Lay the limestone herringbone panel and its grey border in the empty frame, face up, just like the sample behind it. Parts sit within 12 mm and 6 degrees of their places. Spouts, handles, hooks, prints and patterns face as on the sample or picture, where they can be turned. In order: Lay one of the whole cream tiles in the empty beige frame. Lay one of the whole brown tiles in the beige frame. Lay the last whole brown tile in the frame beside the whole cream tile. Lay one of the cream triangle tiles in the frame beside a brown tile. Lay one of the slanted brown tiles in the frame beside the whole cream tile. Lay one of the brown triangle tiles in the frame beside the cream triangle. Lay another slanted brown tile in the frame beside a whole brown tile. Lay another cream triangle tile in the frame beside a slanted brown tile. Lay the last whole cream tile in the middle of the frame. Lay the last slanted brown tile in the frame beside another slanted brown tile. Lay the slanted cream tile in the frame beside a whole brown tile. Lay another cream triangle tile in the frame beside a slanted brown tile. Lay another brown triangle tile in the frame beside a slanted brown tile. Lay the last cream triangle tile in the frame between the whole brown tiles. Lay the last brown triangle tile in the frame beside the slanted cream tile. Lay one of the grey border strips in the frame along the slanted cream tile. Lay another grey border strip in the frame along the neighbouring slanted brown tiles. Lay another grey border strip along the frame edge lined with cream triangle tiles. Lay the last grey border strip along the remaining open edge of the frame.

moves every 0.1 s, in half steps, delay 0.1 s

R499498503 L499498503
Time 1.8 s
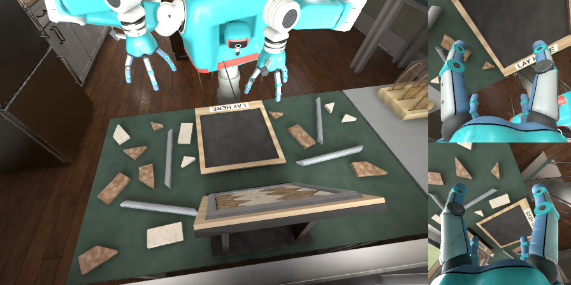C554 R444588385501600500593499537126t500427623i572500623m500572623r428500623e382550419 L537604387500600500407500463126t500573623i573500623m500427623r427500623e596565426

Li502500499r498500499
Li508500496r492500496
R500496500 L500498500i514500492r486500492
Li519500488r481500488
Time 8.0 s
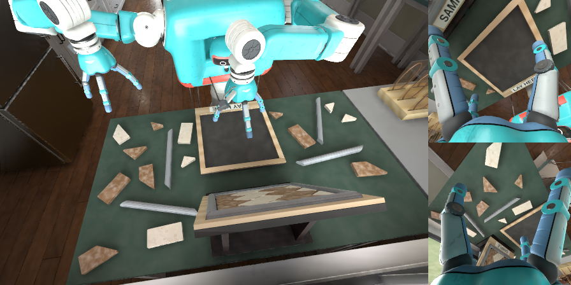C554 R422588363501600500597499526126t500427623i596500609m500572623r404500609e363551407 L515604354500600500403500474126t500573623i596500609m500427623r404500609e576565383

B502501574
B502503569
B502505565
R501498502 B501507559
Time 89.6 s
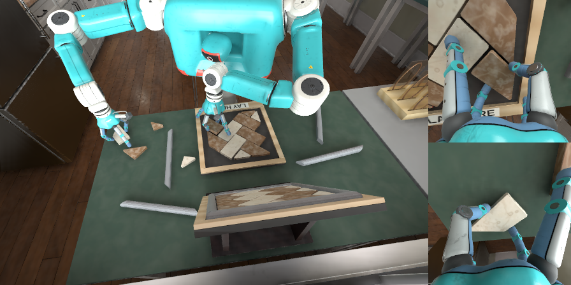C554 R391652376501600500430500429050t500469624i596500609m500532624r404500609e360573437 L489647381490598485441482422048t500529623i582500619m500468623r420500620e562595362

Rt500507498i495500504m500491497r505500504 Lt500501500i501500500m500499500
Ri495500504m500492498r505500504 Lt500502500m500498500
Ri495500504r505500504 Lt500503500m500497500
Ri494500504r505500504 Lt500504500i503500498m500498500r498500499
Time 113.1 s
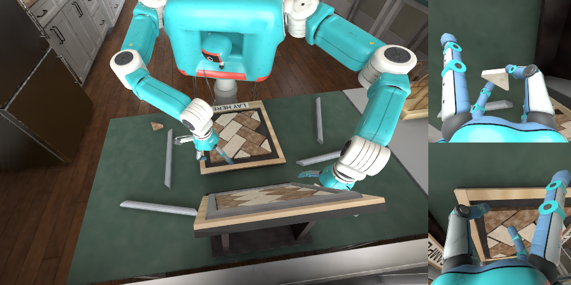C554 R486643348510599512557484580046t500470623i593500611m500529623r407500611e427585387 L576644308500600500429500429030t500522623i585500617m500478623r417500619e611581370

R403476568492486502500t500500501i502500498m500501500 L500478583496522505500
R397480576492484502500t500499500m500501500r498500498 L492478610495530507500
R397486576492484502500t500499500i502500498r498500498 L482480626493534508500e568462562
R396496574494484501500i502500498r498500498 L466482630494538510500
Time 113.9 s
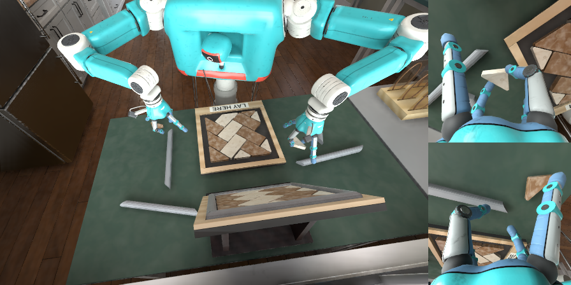C554 R441641378507600501538497592045t500470623i590500613m500529623r408500612e377581411 L563638353488599493406486470030t500522623i585500617m500478623r417500619e633571390

R427506551496490500500 L405514590499538512500
R454502533497494499500i504500497 L412510573498532510500
R477500516498496501500 L425506555499524507500
R492498506 L451502532500516504500
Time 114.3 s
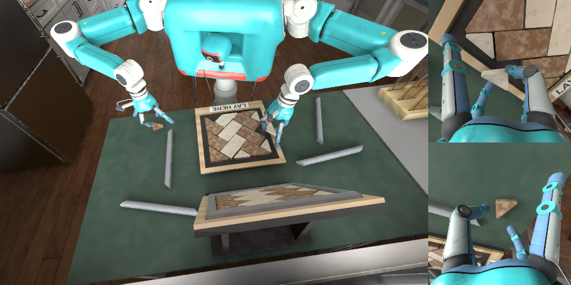C554 R428642387508600498532500595045t500470623i590500614m500529623r408500612e364578428 L545641370480598495402479493030t500522623i585500617m500478623r417500619e627578383

Ri503500497 L476498515500508504500
Ri503500497 L490496507
Ri503500497
Ri502500498 L500498500
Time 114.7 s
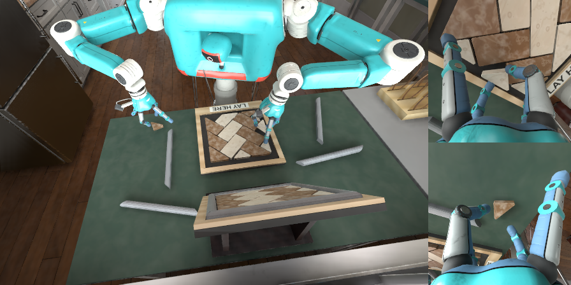C554 R427642387507600497531500595045t500470623i593500612m500529623r408500612e364577429 L538642374476597496403476501030t500522623i585500617m500478623r417500619e622582379

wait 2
Ri502500498
Ri502500498
Ri502500498
R500498500
R500508500499500498500 L500502500
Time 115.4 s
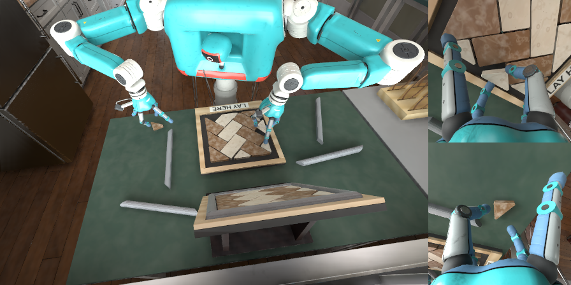C554 R427642387507600498531500595045t500470623i591500613m500529623r408500612e364577429 L538642374476597496403476501030t500522623i585500617m500478623r417500619e622583379

R500520500i504500497 L500506500499498498500
R500530500 L500508500
R500534500 L500508500500498500500
R500530500i503500497 L499510503
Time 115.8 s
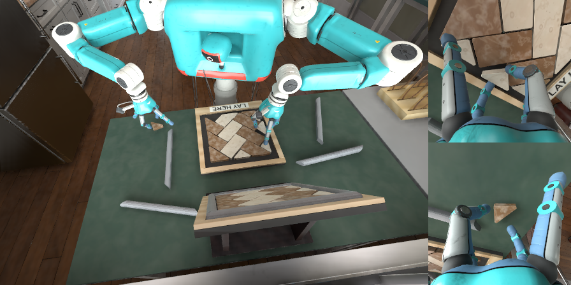C554 R427646387508600497531500595045t500470623i591500613m500529623r408500612e364580429 L538643374477597496403477500030t500522623i585500617m500478623r417500619e622584379

R500520500t500504500i503500497m500496500 L499510503
R499510503t500511500m500489500 L498508501
Rt500511500m500489500 L500504500
Rt500507500m500494500 L500504500
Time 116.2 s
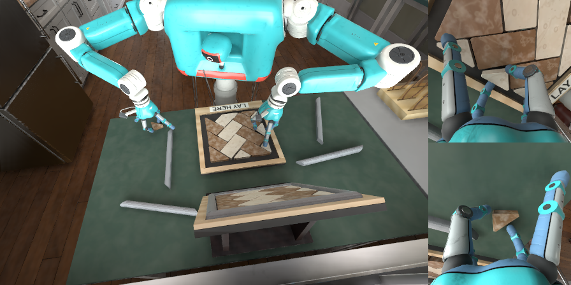C554 R427652387508600497531500595039t500474623i593500612m500526623r408500612e365583429 L538646374477597496403477499030t500522623i585500617m500478623r417500619e622585379

Rt500503498i502500498m500495497r497500497 L500504500t500496499i503500498m500506498
Ri499500500m500493497r499500500 Lt500499499i501500499m500502499
Rt500506497i498500501m500490496r501500501 Lt500501500i501500500m500499500
Ri498500501r502500501 Lt500502500m500498500
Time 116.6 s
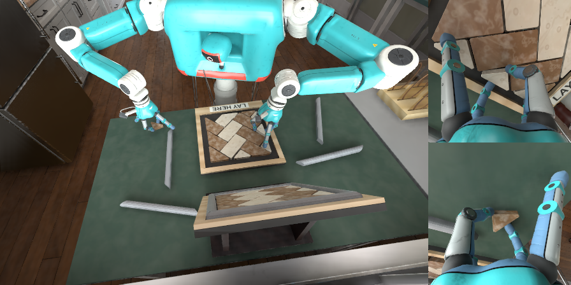C554 R427652387508600497531500595031t500478623i592500612m500523623r408500612e364583429 L538647374477597496403477499031t500522623i586500617m500478623r417500619e622586379

Rm500492498r503500502 Lt500503500i499500501m500497500
Li499500501
Ri502500499r505500503 Lt500501500i504500497r496500497
Li506500496r491500494
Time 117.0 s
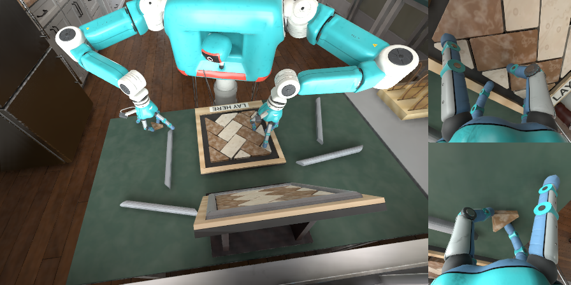C554 R427652387508600497531500595030t500479623i586500617m500522623r411500614e364583429 L537647374477597496403477499037t500525623i585500617m500475624r417500619e622586379

Rm500491497r505500503 Li504500497r489500493
Rr504500503 Li508500494r491500493
R500496500 Li507500494r494500495
R500486500 L499492503
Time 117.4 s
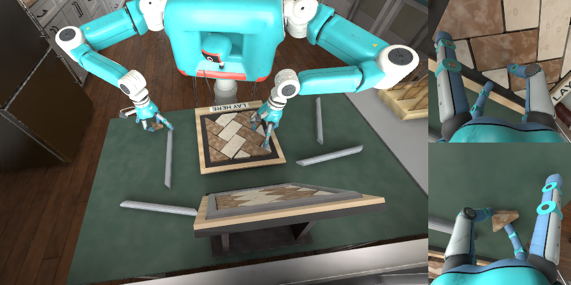C554 R427652387508600497531500595030t500479623i588500615m500522624r415500617e364583429 L537647374477597496403477499037t500525623i589500615m500475624r408500612e622586379

R501476502 L501486502e499488498
R501470502t500506499r500500499 L508484498499502498500i502500498r497500497e507480501
R503468501 L520482492498506496500t500502500m500498500
R513468503500496500500 L548480480498512492500r497500498
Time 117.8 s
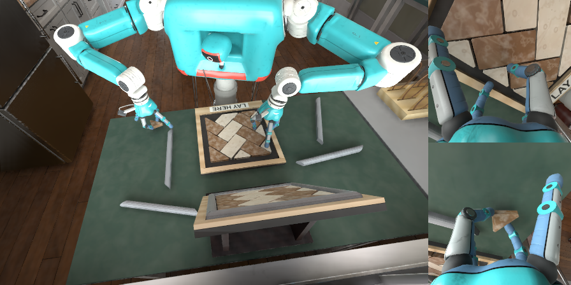C554 R427648387508600497531500595030t500479623i588500615m500522624r418500619e364581429 L538645373477597496403477500037t500525623i595500609m500475624r406500610e622584379

R531470504498492501500 L576476465498518488500t500502500r498500498
R570472509492486502500r500500501 L599476456497524486500r497500497
R606472513488480502500 L610478452494528483500r499500499
R628476517486474503500 L614486450494530483500
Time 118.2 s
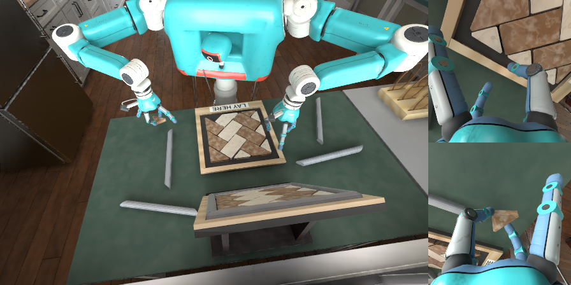C554 R435642388507600495525503597030t500479624i588500615m500522624r417500618e367580424 L553641367485599496402486513041t500527623i596500608m500473624r405500609e630574387

R635482518486472503500e593518398 L613494448494530483500
R637494517485472501500t500506497r499500499 L613504448491528482500
R635504518485472501500 L612510451489528483500
R631510518486472498500 L603510456490528485500
